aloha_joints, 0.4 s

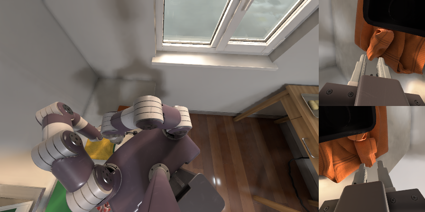R joints -58 46 62 61 -68 50 76, 354 -16 70, 52 -52 -68, 49 -47 73, 26. L joints 0 61 29 104 -36 -58 -103, 444 80 71, 53 -50 -68, -48 49 -73, 26. Torso joints 832. Base. Camera -8 -35 888, 35 -27 -89, -61 -79 0
[0.004, 1.073, 0.507, 1.814, -0.629, -1.013, -1.802, 0.28, -1.020, 0.805, 1.090, 1.068, -1.193, 0.877, 1.333, 0.28, 0.832, 0.000, 0.000, 0.000]

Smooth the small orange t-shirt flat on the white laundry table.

[-0.148, 0.935, 0.508, 1.905, -0.283, -0.839, -1.941, 0.28, -0.946, 0.630, 1.121, 1.197, -1.181, 0.702, 1.268, 0.28, 0.832, 0.000, 0.000, 0.000]
